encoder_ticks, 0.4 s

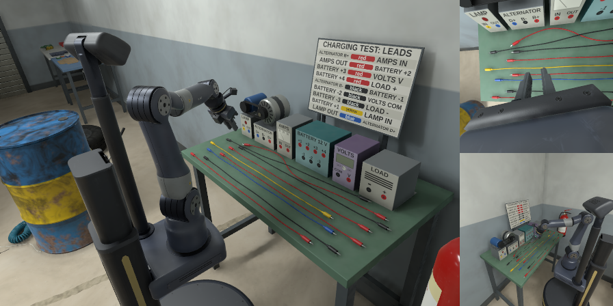R joints -33 -1 98 -11 55 23, 414 187 193, 48 12 -87, 24 -97 -1, 22. Torso joints 398. Base. Camera -215 -815 723, 45 75 -48, 82 -56 -10
1676,2035,3161,1923,2676,2311,22,398,0,0,2048

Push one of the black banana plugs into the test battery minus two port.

1672,2091,3141,1979,2622,2190,19,398,0,0,2048
